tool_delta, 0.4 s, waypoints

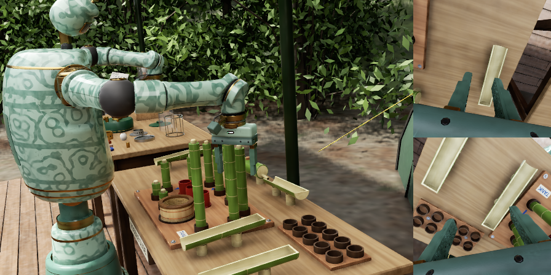R 46 400 1285, 0 100 1, -91 -1 40, 82. L -236 375 2144, 1 100 0, -37 0 93, 32. Base. Camera 660, -2 23 97, 100 8 0

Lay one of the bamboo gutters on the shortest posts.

R580432549501500559500 L500499500 B500500500
